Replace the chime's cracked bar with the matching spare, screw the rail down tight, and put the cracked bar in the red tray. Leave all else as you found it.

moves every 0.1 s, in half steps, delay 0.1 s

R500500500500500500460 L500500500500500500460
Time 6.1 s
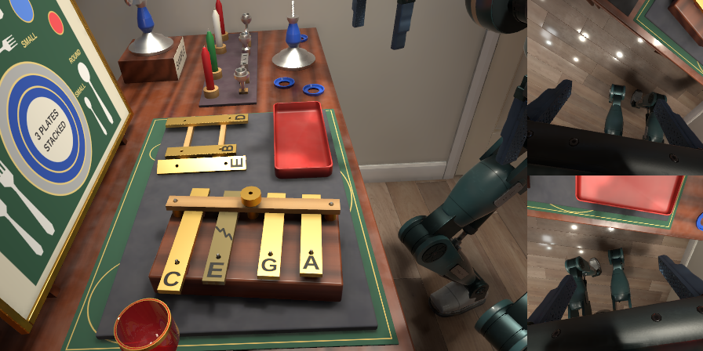C540 R545566424501600500464500593110e555523497 L565566321501600500464500593110e632522290

R494500501500506500460 L495500508500506500460
R483500503500516500460 L491500519500516500460
R464500510500534500460 L478500541498536501460
R444500515500554500460 L466500564499556503460
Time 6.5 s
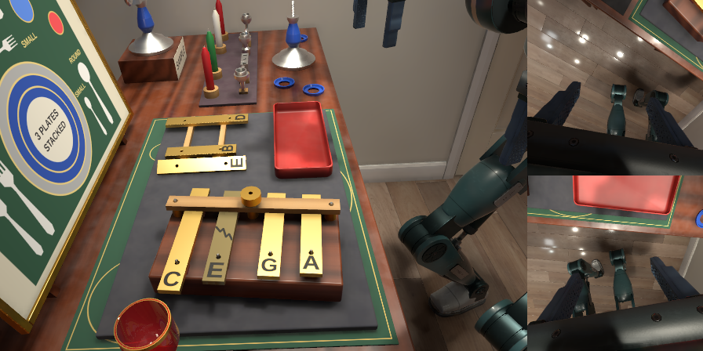C540 R543566424501600500472500596086e555523497 L563566323501600500472500596084e631522291

R429500517500568500463 L456500584498572501465
R421500516500576500500e499496494 L450500592500580500500e429492549
R420500517501578502500e499492491 L449500595500584500500e426492555
R420498517499580503500e497494488 L449500595500584500500e426498560
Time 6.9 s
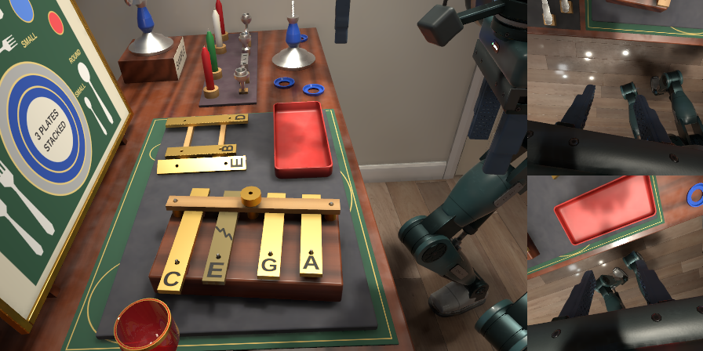C540 R528566427501600500521500598050e554524496 L554566340500600500524500597048e619521298

R420500517499580503500e493496483 L450500597500584500500e429504565
R418502518500578500500e490498478 L450502597500584500500e431508571
R420506517500578500500e488500475 L449502595500584500500e435510575
R421510516500578500500e486502473 L449506595500584500500e438514580
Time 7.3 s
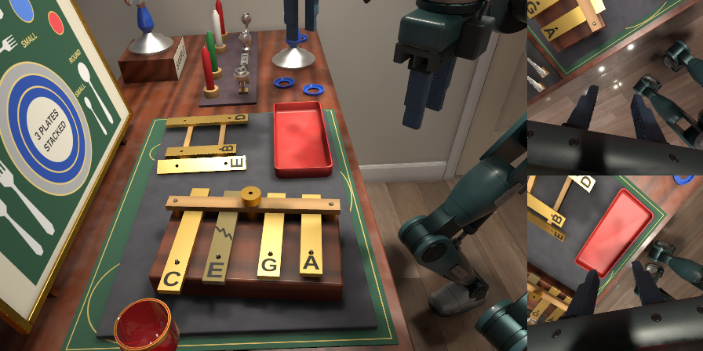C540 R511566431501600500571499571044e553523493 L544567361501600500575500566045e603521312

R429520517499576503500e486506473 L453516590501582502500e445520576
R436528514499572503500e487508478 L459528580499578503500e455526569
R455532510501558502500 L469532558498564501500e467522554
R473526505500540500500 L480530537500546500500
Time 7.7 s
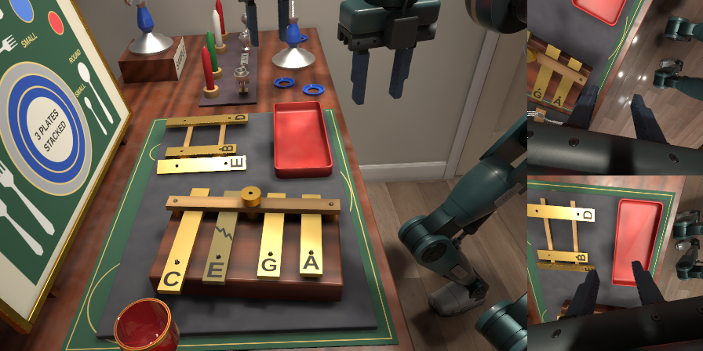C540 R497571434500600500597500524044e550524487 L534571378500600500599500515045e592525328

R488518503500522500500 L490520518501526502500
hold
R500500500499502503500
hold
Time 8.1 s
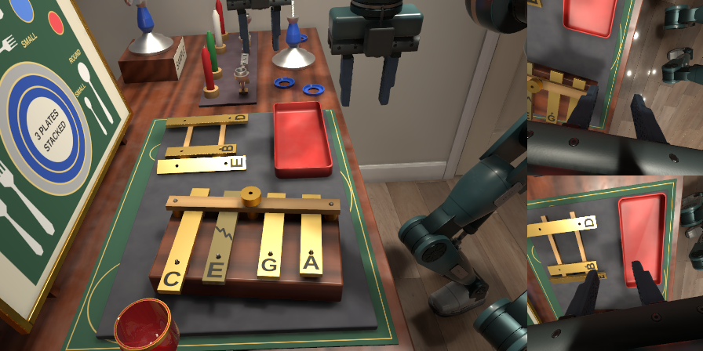C540 R494574435501600500599499510044e549525485 L533574382500600500600500498045e589528333

R500500500500500500500 L500500500
hold
hold
B502502498
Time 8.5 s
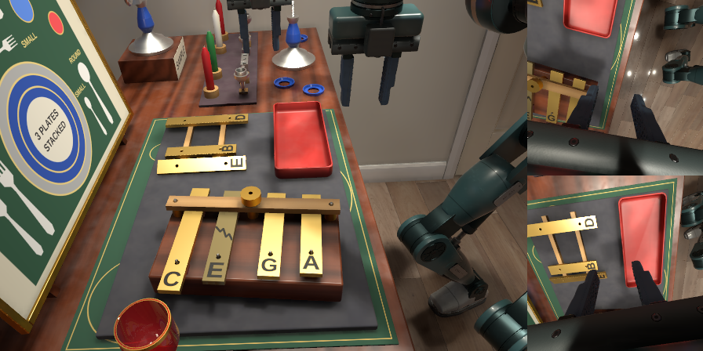C540 R494574435500600500599500510044e549525486 L532574382500600500600500499045e589528332

B509507494
B517514489
B526521484
B533526479
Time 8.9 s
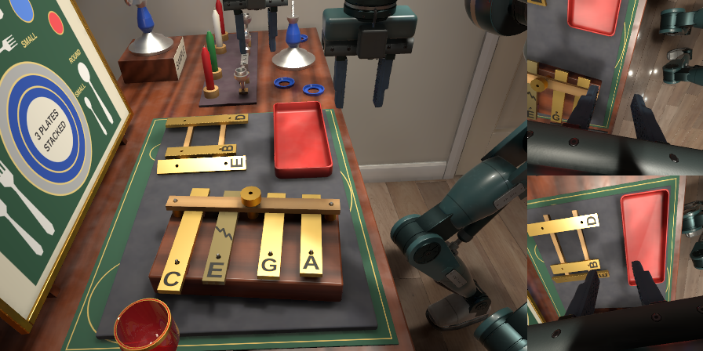C540 R492574433500600500600500508044e548525484 L529574379500600500600500497045e585528330

B539530475
B543533473
B545534472
B544534472
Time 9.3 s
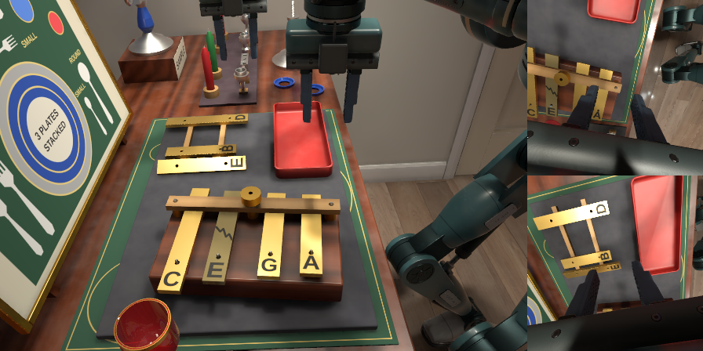C540 R483574427500600500600500501044e543525474 L516574370500600500599500490045e570528318

R500500500 B542532473
B537529476
B531524480
B524519484
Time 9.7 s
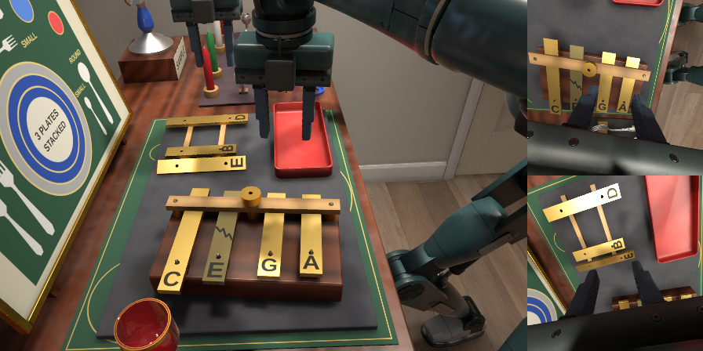C540 R473574421500600500600500493044e536525463 L501574362500600500598500482045e550528305

B516512489
B507506495
hold
hold
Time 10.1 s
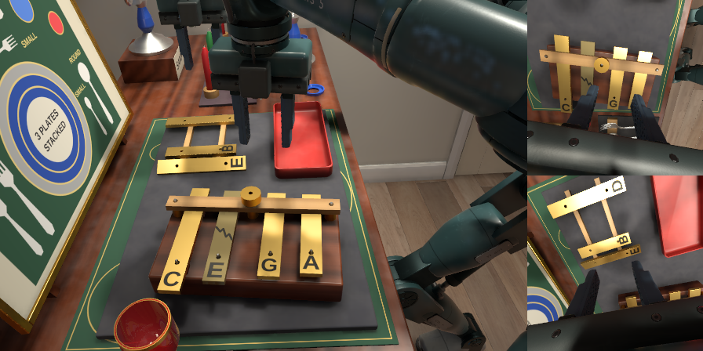C540 R469574419500600500600500491044e533525459 L496574360500600500598500479045e542528301

hold
hold
hold
L497502502500508500500
L490504503500516500500
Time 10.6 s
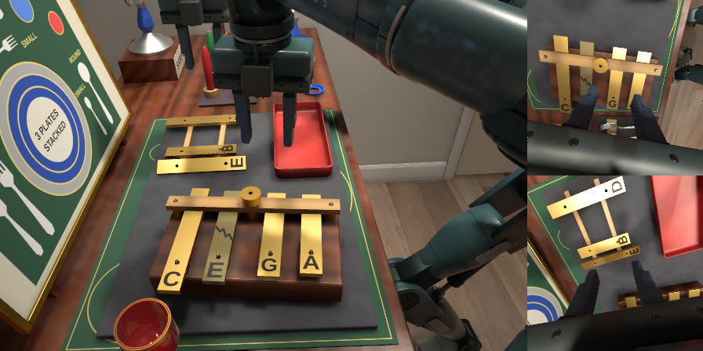C540 R470574419500600500600500491044e533525459 L497574360500600500598500480045e542528301

L483510507500530500500
L478516510500544500500
L477524511500556500500
L480532509498560501500
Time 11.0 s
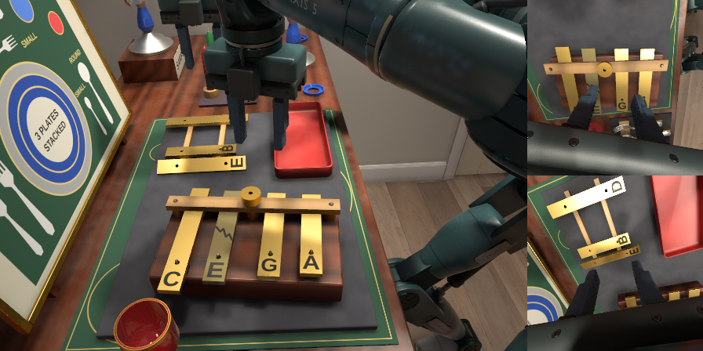C540 R470574419500600500600500491044e533525459 L494576361500600500592500460045e541530303

L482538506498562501500e492520514
L487540505498564501500
L490542503500564500500
L495542503500562500500
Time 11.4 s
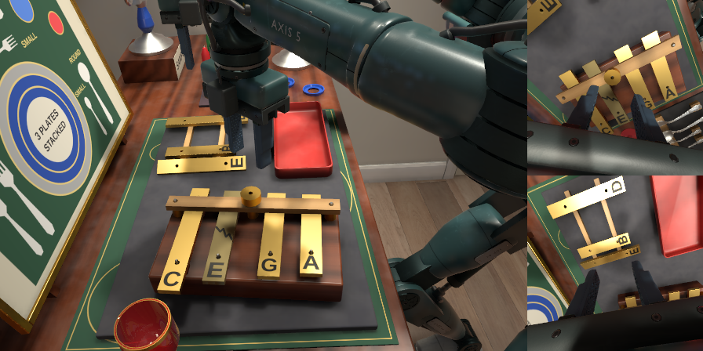C540 R470574419500600500600500491044e533525459 L490583363500600500565500424045e539535306

L497540502500558500500
L498534501500554500500
L497526499500540500500e497510499
L500518500500526500500
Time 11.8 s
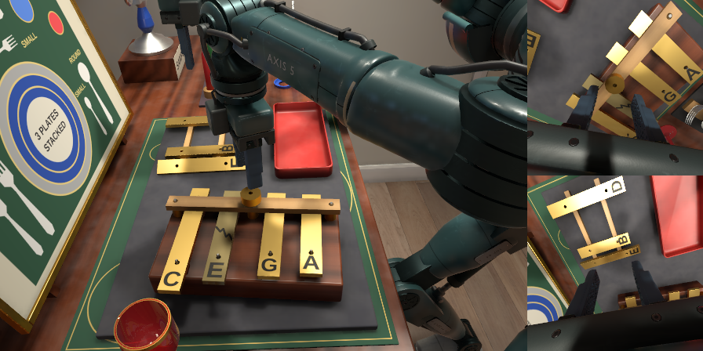C540 R470574419500600500600500491044e533525459 L489592363500600500528500404045e538541306

L500508500500512500500
hold
hold
hold
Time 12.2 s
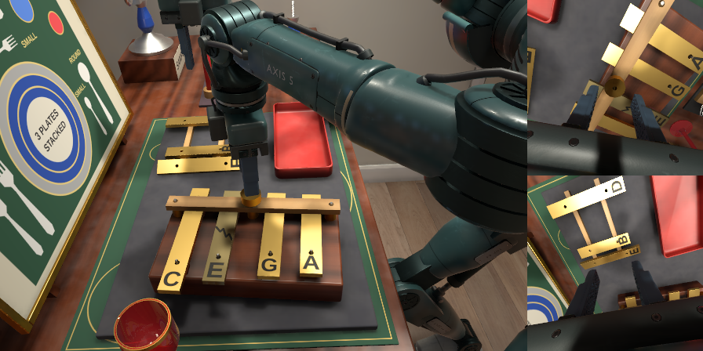C540 R470574419500600500600500491044e533525459 L489594363500600500517500401045e538542306

L500508500498500501500
L500516500498502501500
L501530502
L500536500500502500500
L500536500500502500500
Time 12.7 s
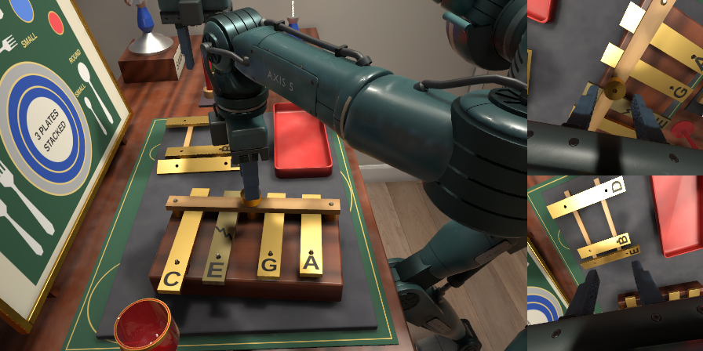C540 R470574419500600500600500491044e533525459 L489597363500600500516500401045e538543306

L500530500
L500520500
L500512500
hold
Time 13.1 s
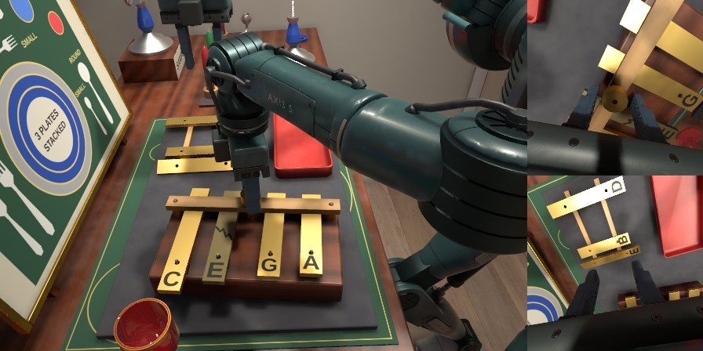C540 R470574419500600500600500491044e533525459 L489603363500600500515500401045e537547305

hold
L500500500500500500460
L500500500500500500460
L500500500500500500460
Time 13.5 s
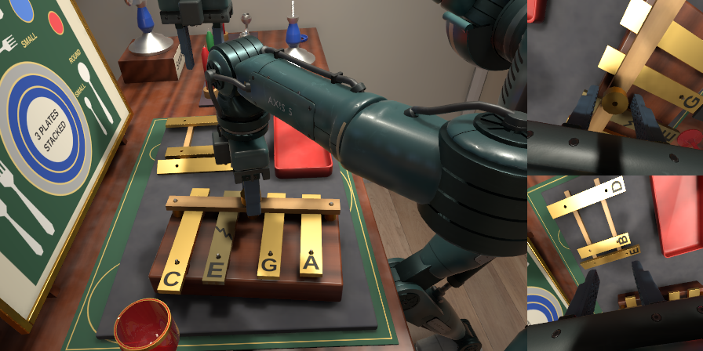C540 R470574419500600500600500491044e533525459 L489604363500600500515500401040e537547305

hold
hold
hold
L500500500500454500500
L500500500503408501500e500490500
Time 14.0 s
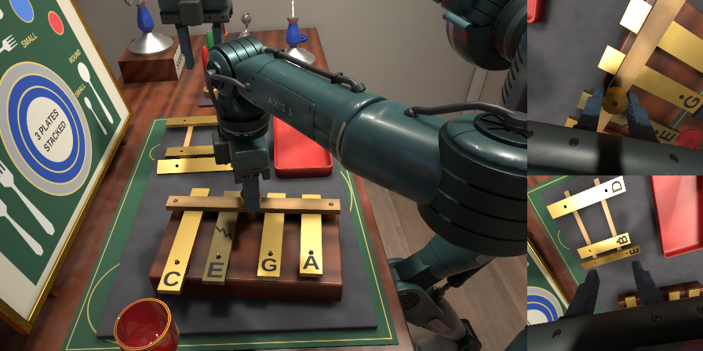C540 R470574419500600500600500491044e533525459 L489604363500600500515500401030e537547305

L500500500503386501500
L500500500503386501500
L500498500503386501500e500492500
L500498500503386501500
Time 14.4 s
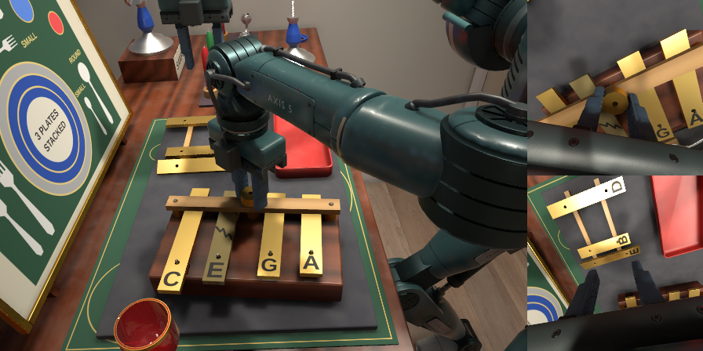C540 R470574419500600500600500491044e533525459 L489604364500600499576499436030e537546306

L499498498503384501500
L499498498502384503500e501490497
L500498500502384503500
L500498500501386502500e503486501
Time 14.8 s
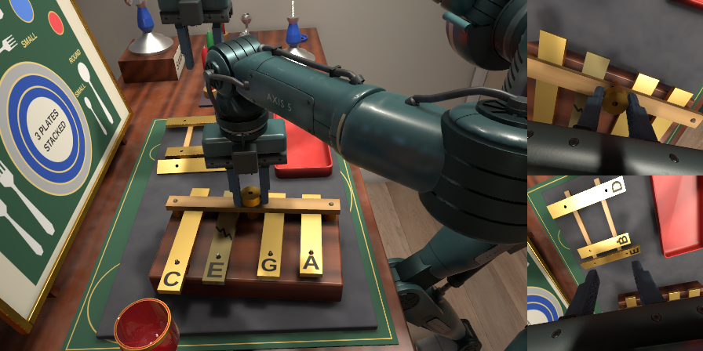C540 R469574419500600500600500491044e533525459 L489604364501600500599500512030e537545306

L500498500501386502500
L500498500501386502500
L500498500501384502500e503486501
L500498500502384503500
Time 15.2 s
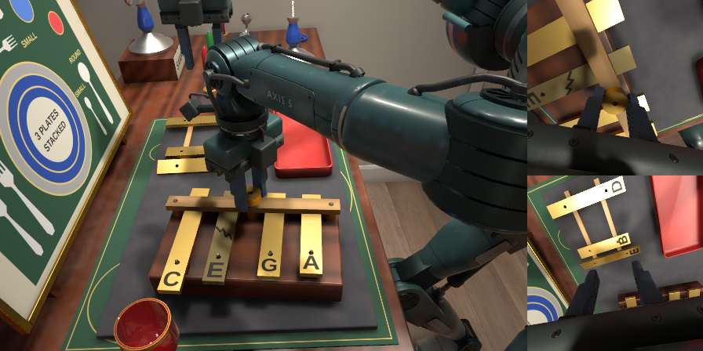C540 R469574419500600500600500491044e533525459 L489604363501600500559500581030e538543307

L500498500502384503500
L500498500501386502500e503488501
L500498500503386501500
L500498500503384501500e504484502
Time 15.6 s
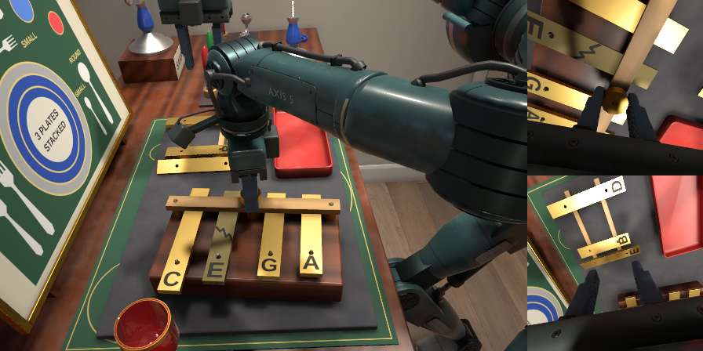C540 R469574419500600500600500491044e533525459 L489604363500600499480501598030e538540307

L500498500503384501500
L500498500503386501500
L500498500504386502500e502482503
L501498502502384503500
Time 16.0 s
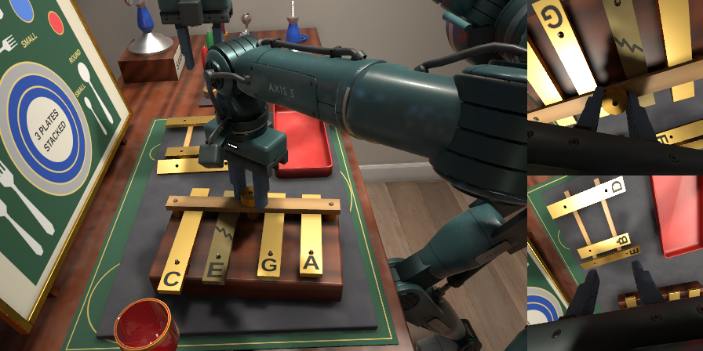C540 R469574419500600500600500491044e533525459 L489604363501600499415501552030e538538308

L500498500502384503500
L500498500501392502500
L498498501501432502500
L498498501501472502500
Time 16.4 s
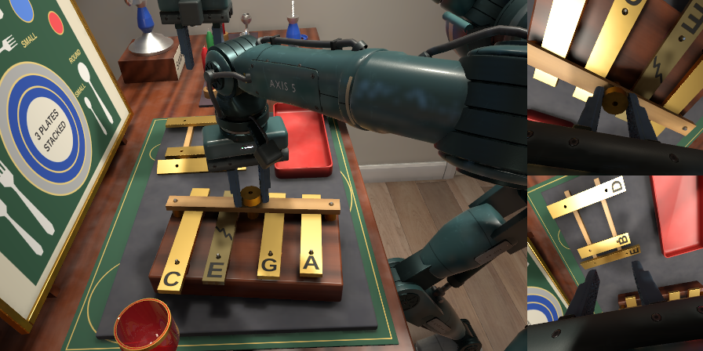C540 R469574419500600500600500491044e533525459 L489604363501600500403501475030e539535309

hold
hold
L498498501501544502510e501498497
L498498501501588502500
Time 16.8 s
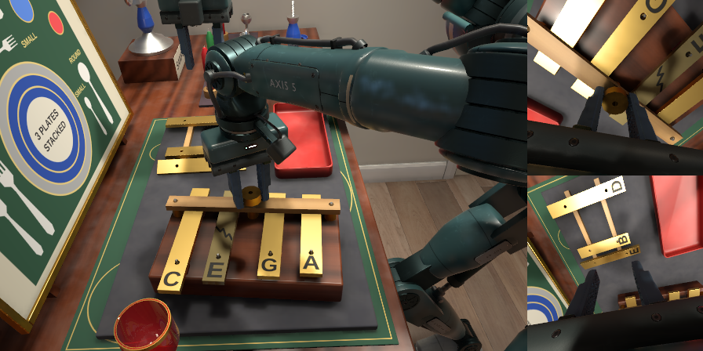C540 R470574419500600500600500491044e533525459 L489604363501600500407500463030e539535309

L500500500498608501500
L502502499498608501500e497510495
L500502500498608501500
L500500500500608500500
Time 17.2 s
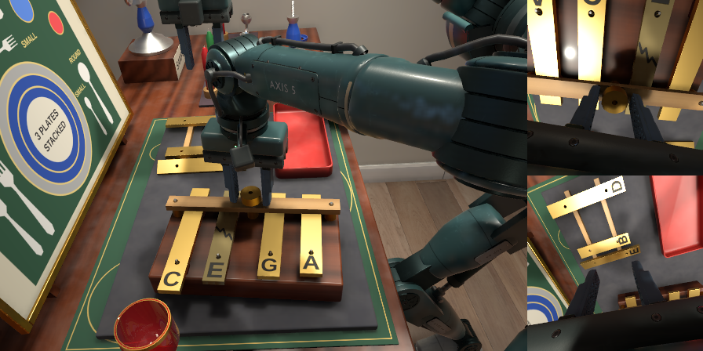C540 R470574419500600500600500491044e533525459 L489604364500600500405500530040e539537308

L502500499499608498500e497512495
L502502499497608499500
L500500500498608501500
L500502500499608498500e499510498
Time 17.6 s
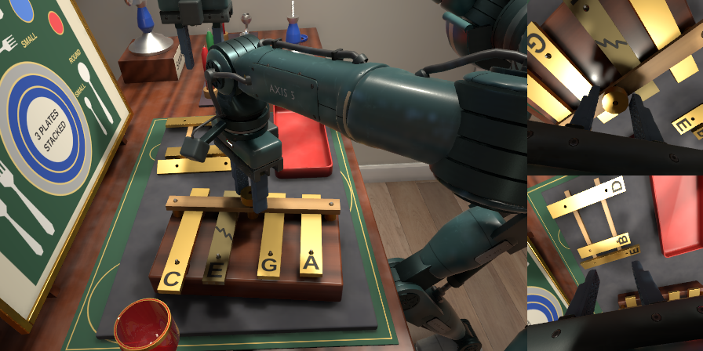C540 R470574419500600500600500491044e533525459 L489604363500600500453500588040e538539307

L500500500499608498500
L500500500498608501500
L500500500498608501500e498508497
L500500500497608499500
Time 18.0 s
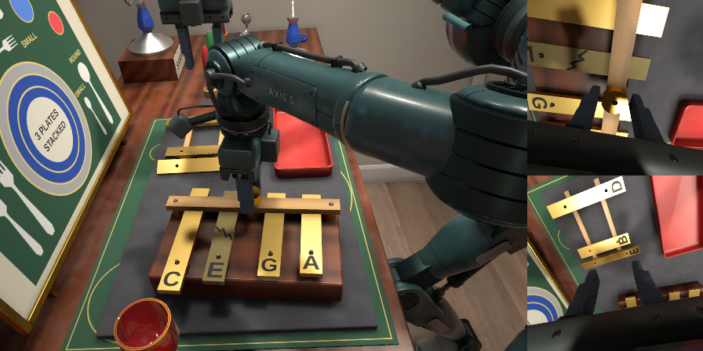C540 R470574419500600500600500491044e533525459 L489604363500600500528500596040e538542306

L500500500497608499500
L500502500500608500500e497506499
L500500500500608500500
L500498500500608500500
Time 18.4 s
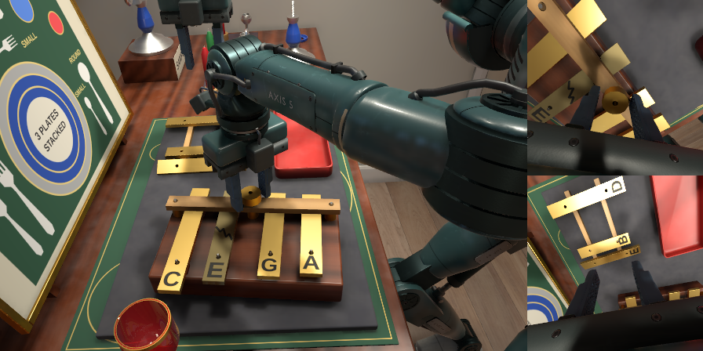C540 R469574419500600500600500491044e533525459 L489604363500600500587500549040e537544306

L500500500497608499500
L499502498497608499500e499504503
L500500500498608501500
L500498500500608500500
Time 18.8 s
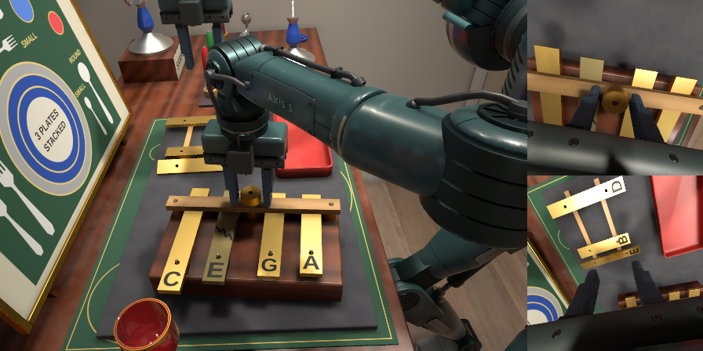C540 R470574419500600500600500491044e533525459 L489604363500600500597500474040e537545306

L501500502499608498500e500506500
L500500500497608499500
L500500500498608501500
L500502500500608500500e501504495
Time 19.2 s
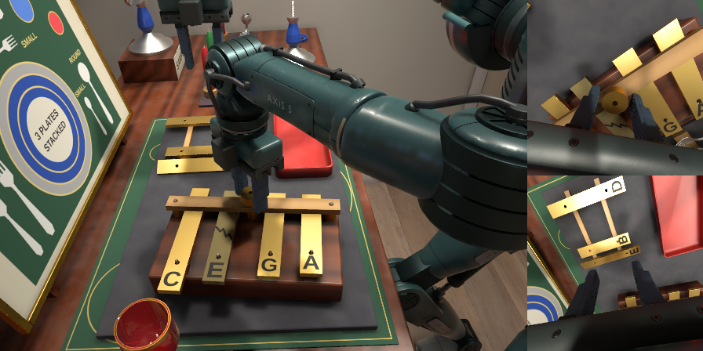C540 R469574419500600500600500491044e533525459 L489604363500600499551500414040e537546306

L500502500500608500500
L500498500500594500460
L500500500500522500500
L499500498500442500500e499496503
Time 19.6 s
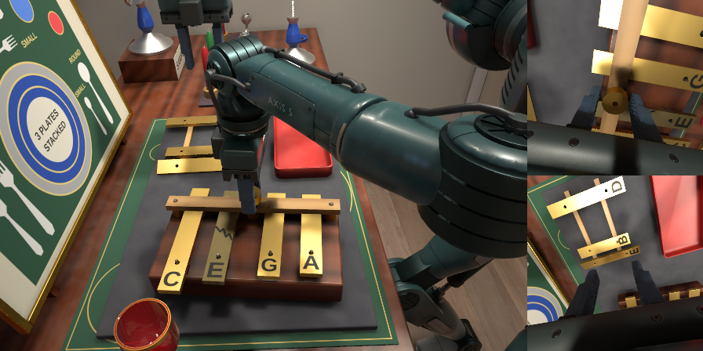C540 R470574419500600500600500491044e533525459 L489604363500600500479500402034e537548305

L500500500500400500500
L500500500500390500500e503490501
L500500500501390502500
L500500500501390502500
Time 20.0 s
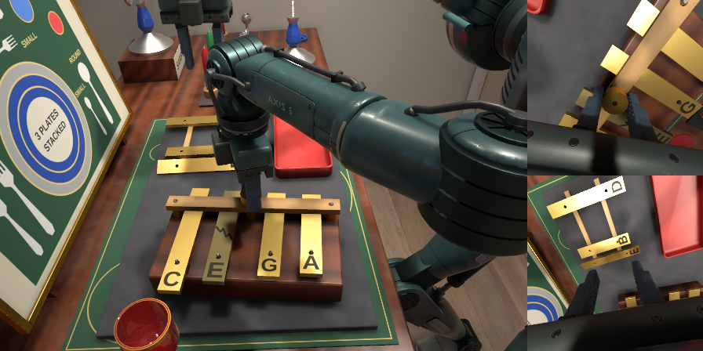C540 R470574419500600500600500491044e533525459 L489604363500600500534500406031e537547306

L499500498503390501500e500492500
L499500498503390501500
L499500498503390501500
L499500498503392501500e500490500
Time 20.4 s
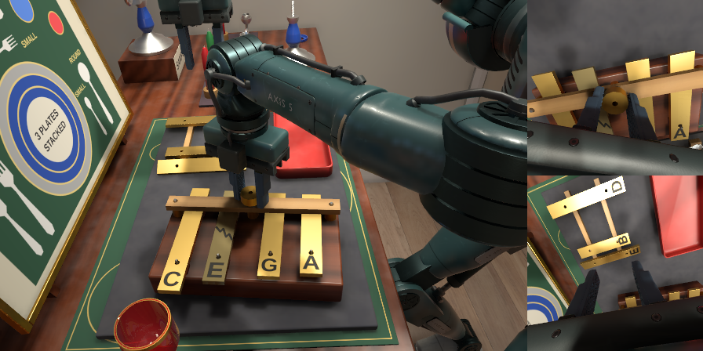C540 R470574419500600500600500491044e533525459 L489604364500600500591500458031e537545306

L500500500501390502500
L499500498501390502500
L500500500501390502500
L500500500501390502500e503488501
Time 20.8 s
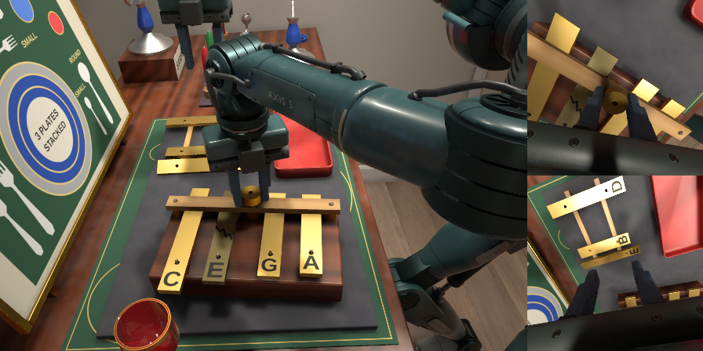C540 R470574419500600500600500491044e533525459 L489604364500600500594500534030e537544306

L500500500501390502500
L500500500501392502500
L500500500500392500500e504488502
L500500500502390499500
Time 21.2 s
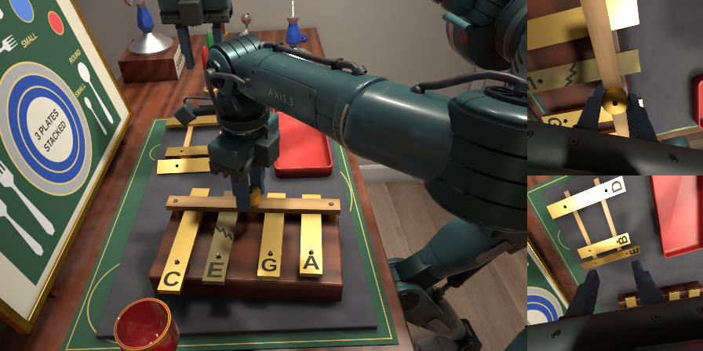C540 R470574419500600500600500491044e533525459 L489604363500600500543500590030e538542306

L500500500503390501500
L500500500503390501500e503488501
L500500500503390501500
L500500500502390499500
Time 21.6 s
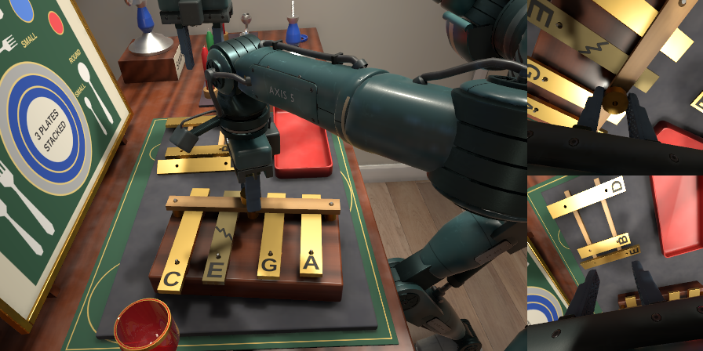C540 R470574419500600500600500491044e533525459 L489604363500600500457500590030e538539307

L500500500503390501500e502488503
L500500500503392501500
L500500500503392501500
L500500500503390501500e504484502
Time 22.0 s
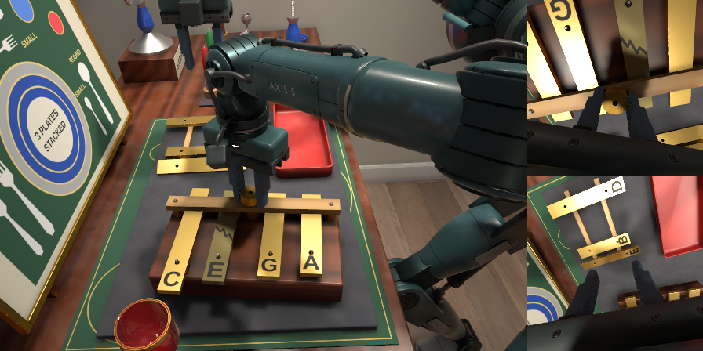C540 R470574419500600500600500491044e533525459 L489604363500600499410501543030e539538308

L500500500501390502500
L500500500501398502500
L500500500501434502500
hold
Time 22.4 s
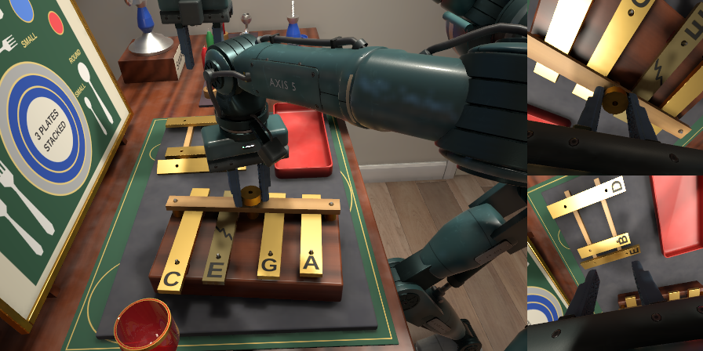C540 R470574419500600500600500491044e533525459 L489604363501600500405501468030e539535309

L498500501499496503500
hold
hold
L500500500499542503510
L500500500499586503500e499504494
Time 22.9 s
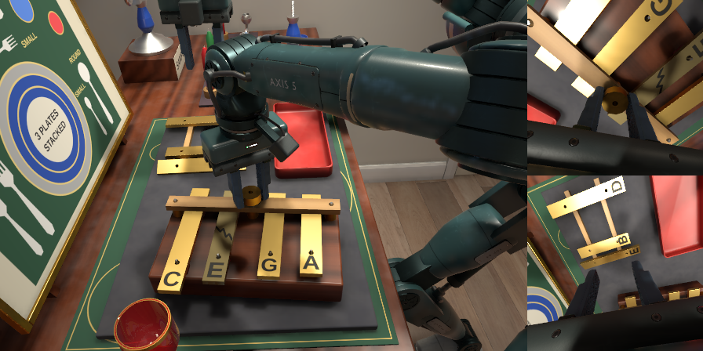C540 R470574419500600500600500491044e533525459 L489604363501600500409501458030e539535309

L500500500499608503500
L498500501498610501500
L500500500499610498500e496512498
L500500500499608498500
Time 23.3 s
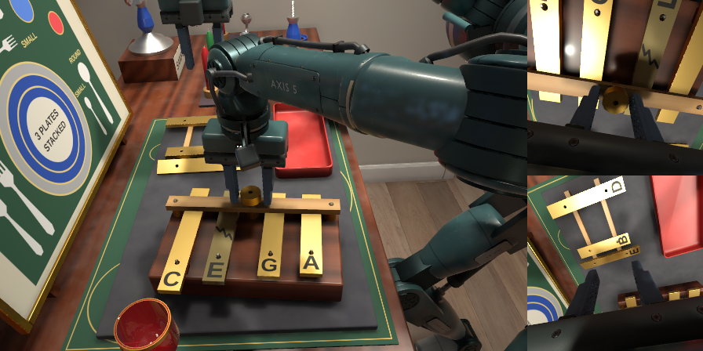C540 R470574419500600500600500491044e533525459 L489604364500600500403500524040e539537308

L499500498498608501500
L499502498498608501500e499510494
L500500500500610500500
L501498502499610498500
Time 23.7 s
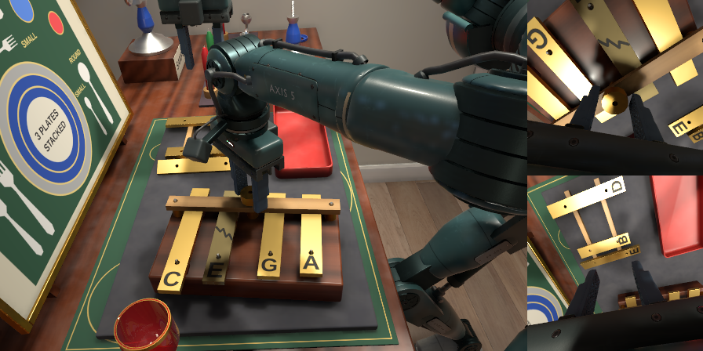C540 R470574419500600500600500491044e533525459 L489604363499600500448500585040e538539307

L500500500497610499500e499510498
L500502500498610501500
L500500500498608501500e500506496
L500500500499608498500
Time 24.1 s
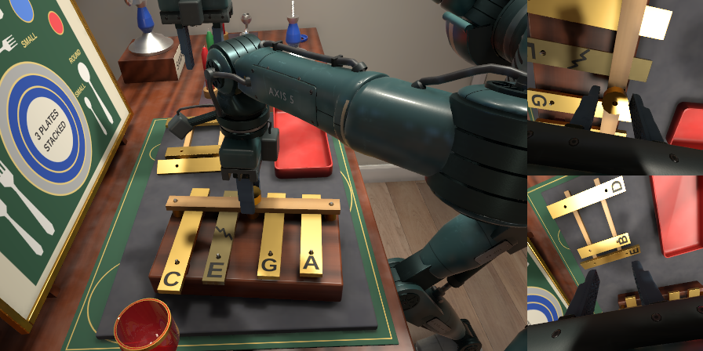C540 R470574419500600500600500491044e533525459 L489603363499600500524500597040e538542306

L500500500499610498500e498506501
L500502500499610498500
L500500500498608501500
L500500500498608501500e499506498
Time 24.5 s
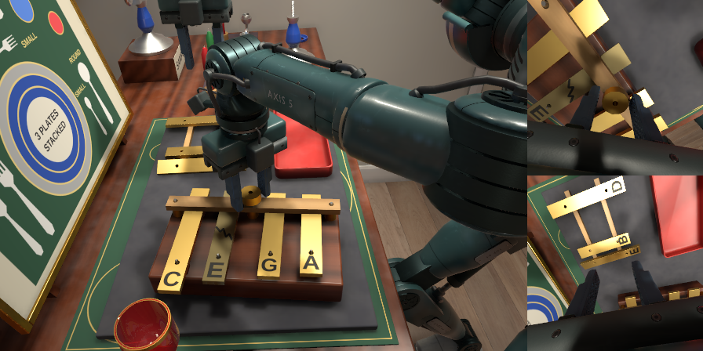C540 R470574419500600500600500491044e533525459 L489604363500600500586500552040e537543306

L500500500498610501500
L500500500498610501500
L500500500499608498500e500506500
L500500500499608498500
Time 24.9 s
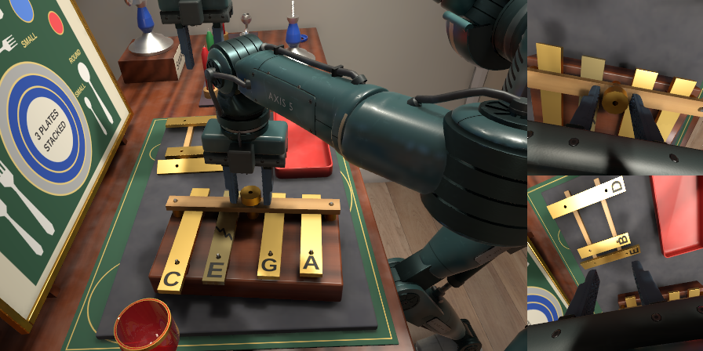C540 R470574419500600500600500491044e533525459 L489604363499600500597501476040e537545306

L500500500498610501500
L500500500498610501500e499506498
L500500500499608498500
L500500500499608498500e502500499
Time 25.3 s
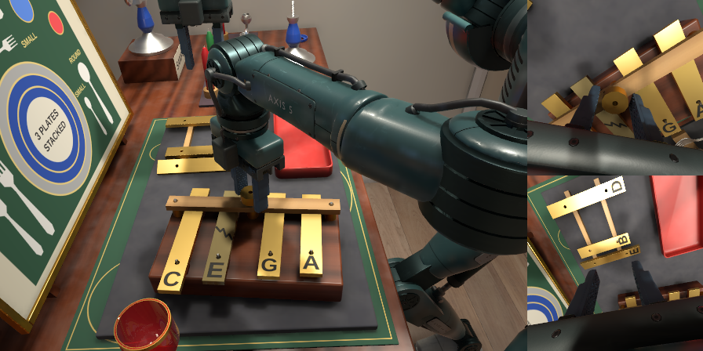C540 R470574419500600500600500491044e533525459 L489603363499600500552500415040e537547305

L500502500500610500500
L500498500498596501460
L500500500500522500500
L500500500500442500500e502496499
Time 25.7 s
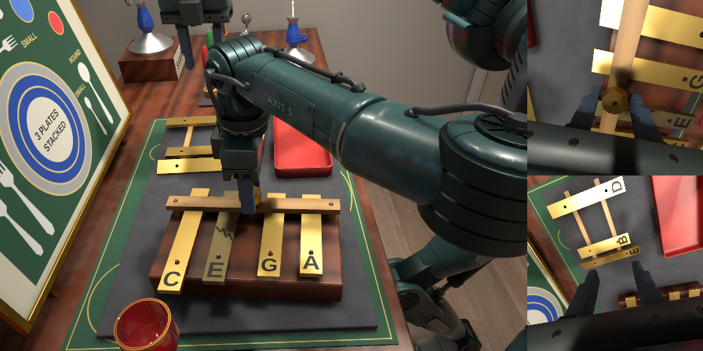C540 R470574419500600500600500491044e533525459 L489604363500600500480500402036e537547305

L500500500501400502500
L500500500501392502500
L500500500503390501500e500492500
L500500500502390499500
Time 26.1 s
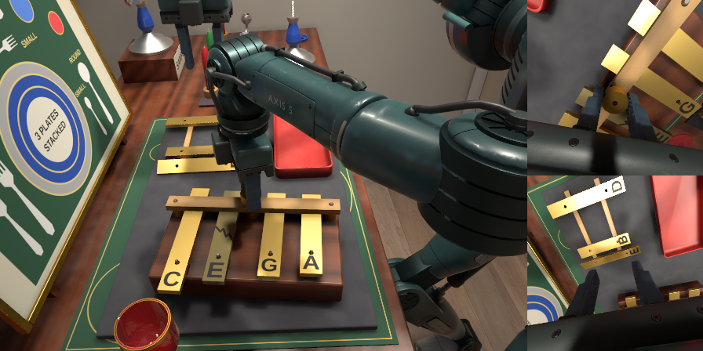C540 R470574419500600500600500491044e533525459 L489603363499600500535500406031e537547305

L500500500502390499500
L500500500503390501500e502492496
L500500500503390501500
L500500500501390502500
